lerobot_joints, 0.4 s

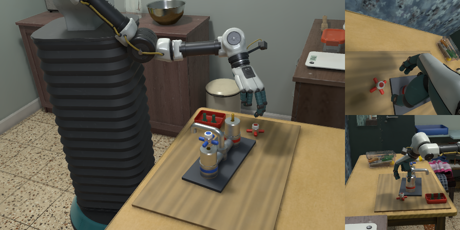R joints 33 -8 60 -41 -77 67, 584 -243 123, -1 0 -100, 51 -86 -1, 59, tips 15 10 125, 24 83 126, 6 84 126, -10 40 66, -21 39 59. Torso joints 410. Base. Camera 512 -1253 682, -16 85 -50, 99 15 -7
{"j1.pos": 32.9, "j2.pos": -8.3, "j3.pos": 59.8, "j4.pos": -40.6, "j5.pos": -77.0, "j6.pos": 66.6, "grip.pos": 61, "thumb_x.pos": 15.0, "thumb_y.pos": 9.8, "thumb_z.pos": 124.6, "index_x.pos": 23.5, "index_y.pos": 83.5, "index_z.pos": 125.6, "middle_x.pos": 5.8, "middle_y.pos": 83.8, "middle_z.pos": 125.8, "ring_x.pos": -9.6, "ring_y.pos": 40.1, "ring_z.pos": 65.6, "little_x.pos": -21.4, "little_y.pos": 38.8, "little_z.pos": 59.0, "t1.pos": 410.3, "forward.pos": 0.0, "left.pos": 0.0, "turn_left.pos": 0.0}

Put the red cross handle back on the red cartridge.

{"j1.pos": 32.5, "j2.pos": -8.2, "j3.pos": 57.2, "j4.pos": -37.4, "j5.pos": -67.6, "j6.pos": 57.7, "grip.pos": 61, "thumb_x.pos": 15.1, "thumb_y.pos": 10.0, "thumb_z.pos": 124.6, "index_x.pos": 23.5, "index_y.pos": 84.3, "index_z.pos": 125.6, "middle_x.pos": 5.8, "middle_y.pos": 83.7, "middle_z.pos": 125.8, "ring_x.pos": -9.7, "ring_y.pos": 40.1, "ring_z.pos": 65.8, "little_x.pos": -21.2, "little_y.pos": 38.9, "little_z.pos": 59.1, "t1.pos": 410.3, "forward.pos": 0.1, "left.pos": 0.0, "turn_left.pos": 0.0}
